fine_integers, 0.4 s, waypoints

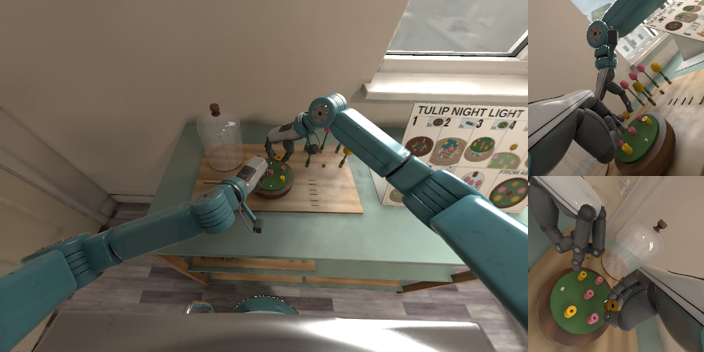R 561 -36 86, -1 -1 -100, 42 91 -1, 17, tips 15 29 124, 24 62 125, 7 62 125. L 476 10 99, 48 -22 -85, -77 36 -53, 0, tips 21 -44 81, 17 -48 124, 6 -43 74. Base. Camera 144 2 548, 59 1 -81, 2 -100 0
56075,-3581,8555,-6721,-30639,104,1743,1524,2920,12419,2381,6166,12542,666,6160,12480,47591,966,9906,-14888,23300,-6670,0,2129,-4426,8053,1723,-4752,12444,591,-4331,7447,0,0,0

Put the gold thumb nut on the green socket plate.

57051,-1239,7885,-5421,-30917,-12,267,1626,4481,11922,2201,5311,12266,623,5422,12192,47573,945,9924,-14880,23309,-6682,0,2120,-4458,8008,1712,-4739,12459,657,-4294,7521,-1,11,-1
